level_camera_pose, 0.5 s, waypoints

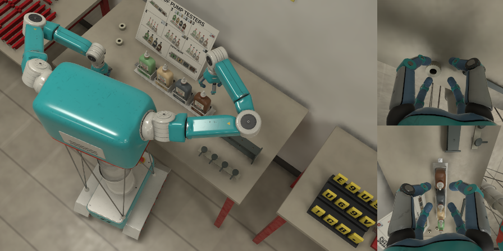R 167 1515 903, 0 100 1, -99 0 -10, 50, tips 0 -32 123, 32 0 123, 0 32 123, -32 0 123. L -356 1751 1070, -1 100 -1, 80 1 60, 50, tips 0 31 123, 32 0 123, 0 -32 123, -31 0 123. Base. Camera 1796, 4 91 42, 100 -4 0
R542879476500600501401500490050t500500500i500500500m500500500r500500500 L411938518499600499580501560050t500500500i500500500m500500500r500500500 B500500500

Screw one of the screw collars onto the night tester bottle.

Rr499500500 L407938515499600500580501560050m500499500r499500500
